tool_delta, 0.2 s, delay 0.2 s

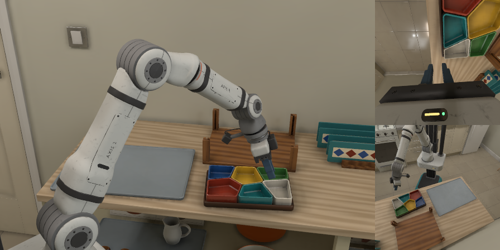R 236 731 1118, 36 93 -4, 11 0 99, 22. Camera 888, -1 46 89, 100 1 0

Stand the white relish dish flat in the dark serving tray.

R511488484500500500500
